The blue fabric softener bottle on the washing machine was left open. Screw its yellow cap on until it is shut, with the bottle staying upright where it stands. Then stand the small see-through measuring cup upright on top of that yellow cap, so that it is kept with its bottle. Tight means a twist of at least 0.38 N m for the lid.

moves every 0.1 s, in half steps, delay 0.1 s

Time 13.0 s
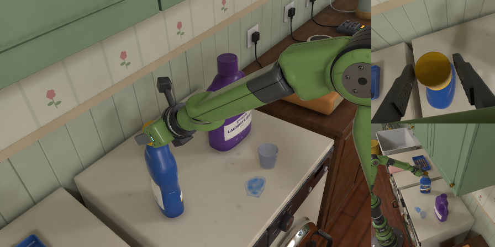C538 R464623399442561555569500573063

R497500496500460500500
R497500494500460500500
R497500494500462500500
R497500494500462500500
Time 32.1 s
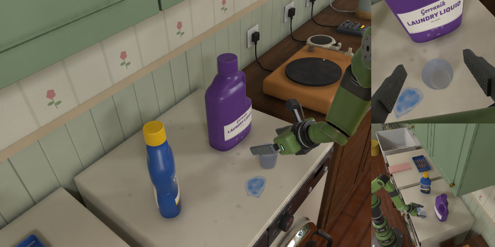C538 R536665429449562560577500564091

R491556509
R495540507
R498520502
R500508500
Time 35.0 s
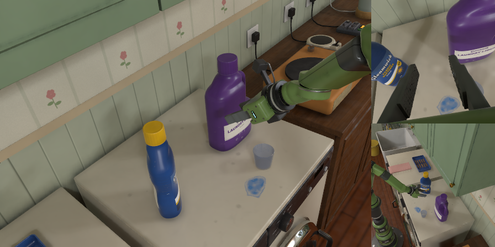C538 R514629419441561552566500575050

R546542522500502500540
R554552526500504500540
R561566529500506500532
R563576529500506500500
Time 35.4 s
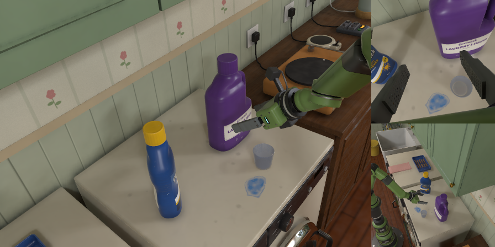C538 R523638423442561553568500574093

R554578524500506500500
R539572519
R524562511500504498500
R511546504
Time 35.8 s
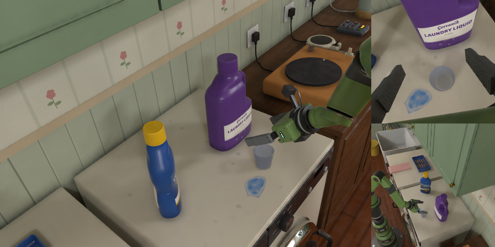C538 R534654428443561555570500571104

R502524502
R500508500
hold
hold
R496522501500500500481
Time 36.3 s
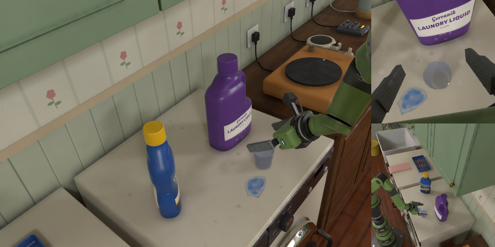C538 R534658428444562556571500571104

R492546503
R489562506
R487564508
R491556507
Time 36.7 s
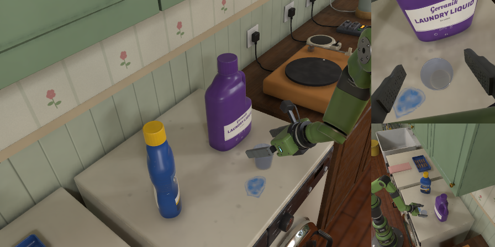C538 R533665429444562556571500571100

R495540507
R497520505
R498508500
hold
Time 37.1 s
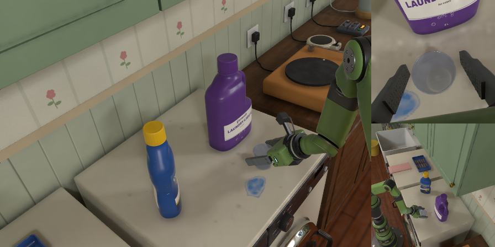C538 R531675430444562556571500571085

R500500500500500500464
hold
hold
hold
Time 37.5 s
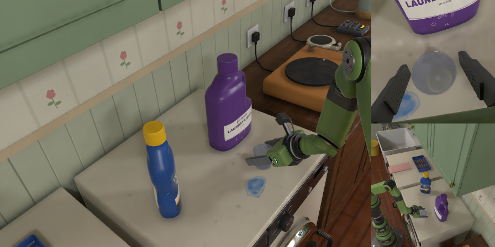C538 R531675430444562556571500571076

hold
hold
hold
hold
R500478498
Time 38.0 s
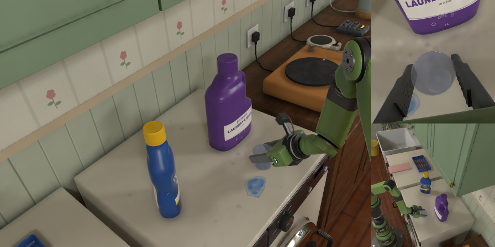C538 R531675430444562556571500571057

R495452497
R487428492500498500500
R480414487500496500500
R471404482500492500500
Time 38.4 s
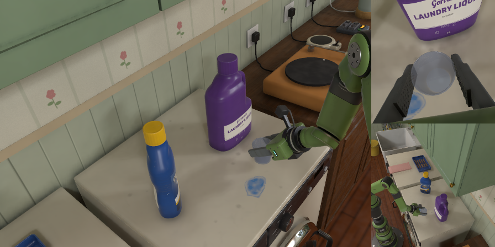C538 R530667430444562556570500571057

R460400478500490500500
R452402473500490500500
R449404469500490500500
R444408466500490502500
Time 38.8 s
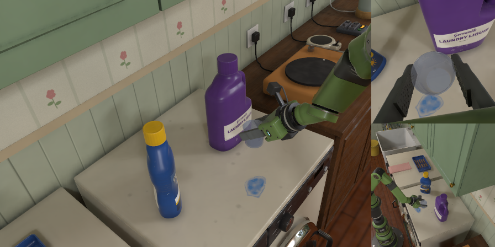C538 R522646425441562552566499575057

R438410463498490502500
R434416461498490500500
R432420461500490500500
R427424458500490500500
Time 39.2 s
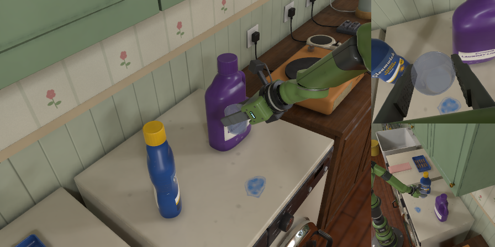C538 R510628417438562548561500579057

R423428455500490502500
R419436455500488502500
R415440456498488500500
R408446455498488500500
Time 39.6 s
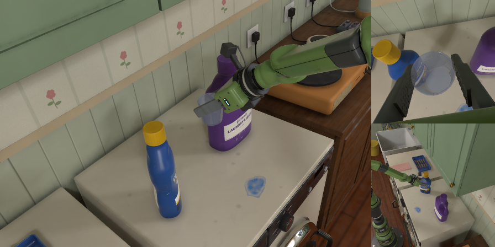C538 R496614409435561544556499583057

R405454457500486500500
R404468464500484502500
R411480473498484502500
R425490487498488500500
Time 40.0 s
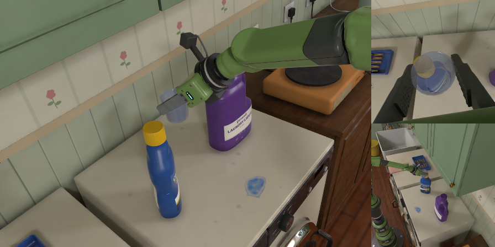C538 R477604401431562538548499588057

R445498500500492500500
R470500504
R488500502500498502500
hold
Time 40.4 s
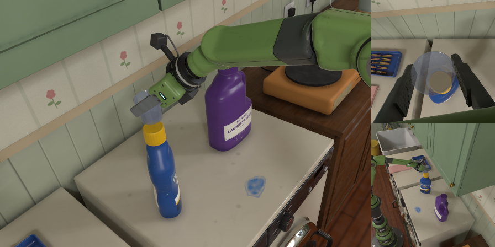C538 R463602398428562532541500591057

hold
hold
R502514502
R502528502
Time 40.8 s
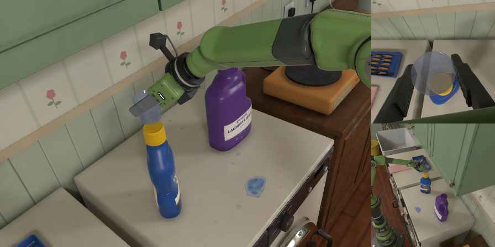C538 R463602398428561532540500592057

R502532502
R500526500
R500520500
R500514498
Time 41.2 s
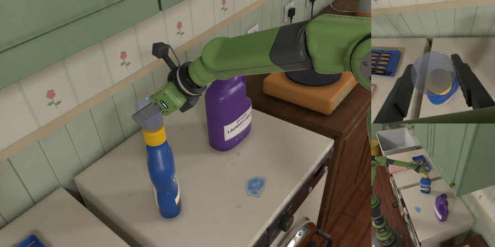C538 R463608399428561532540500591057

hold
hold
R500506500500498498529
hold
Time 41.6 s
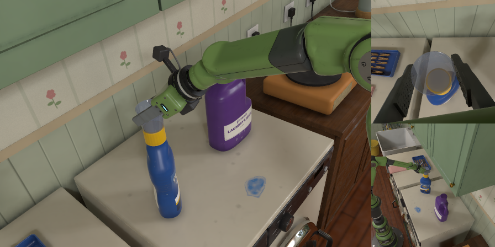C538 R463609399428561532540500591057

hold
hold
hold
hold
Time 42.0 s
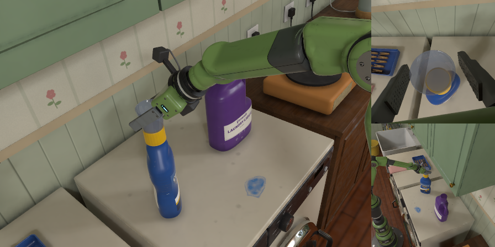C538 R463609399428562531540500592086

R504500497
R521498489
R540494480
R560490469
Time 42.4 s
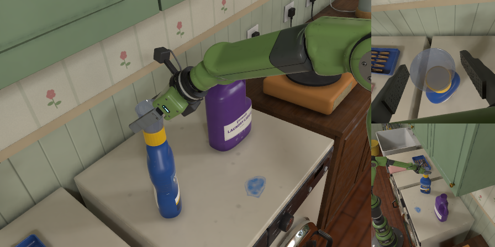C538 R464609398428562531540500592087

R577488458
R584486449
R583484445
R579486446
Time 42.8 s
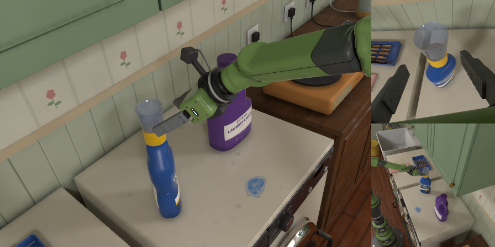C538 R479607390428561532540500592087

R575486449
R562488456498500500500
R546492467
R526496482
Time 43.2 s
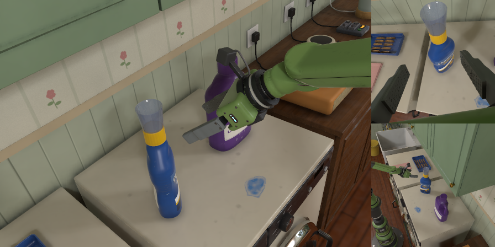C538 R494604379427561532540500592087

R509500493500500498500
hold
hold
hold
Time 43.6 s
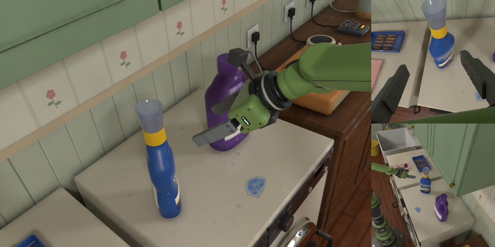C538 R497603377428561532540500592087

hold
hold
hold
hold
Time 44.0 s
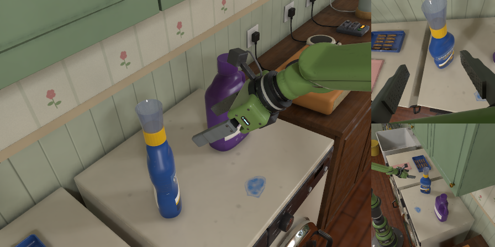C538 R497603377428562532540500592087

hold
hold
hold
hold
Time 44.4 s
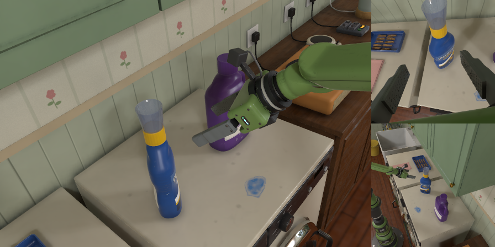C538 R497603377428562532540500592087

done
